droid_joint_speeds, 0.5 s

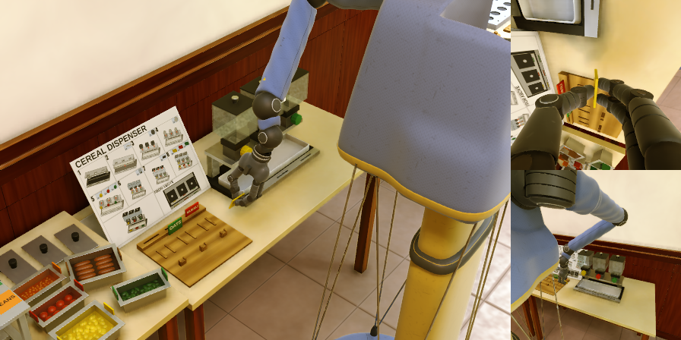R joints 77 14 -130 109 -34 -41 -9, 562 85 107, 29 24 -93, -96 3 -29, 0, tips 0 -13 176, 15 10 178, -15 10 178. Torso joints 946. Base. Camera -559 1402 1522, 50 -62 -60, -78 -63 1

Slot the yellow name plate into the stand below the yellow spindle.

[0.07, 0.37, -0.20, 0.14, 0.36, 0.03, -0.41, 1.00, 0.000, 0.000, 0.000, 0.000, 0.000, 0.000, 0.000, 0.000, 0.000, 0.001, 0.000, 0.000, 0.000]
